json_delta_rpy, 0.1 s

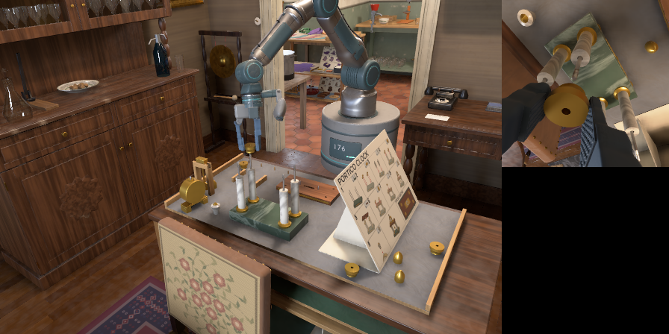R 663 -115 269, 22 20 -95, -64 76 1, 36. Base. Camera 1615 580 796, -71 -54 -45, -58 81 -6

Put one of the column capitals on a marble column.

{"arm": {"position": {"x": -1.1, "y": -1.7, "z": -1.0}, "grip": 0.00}}
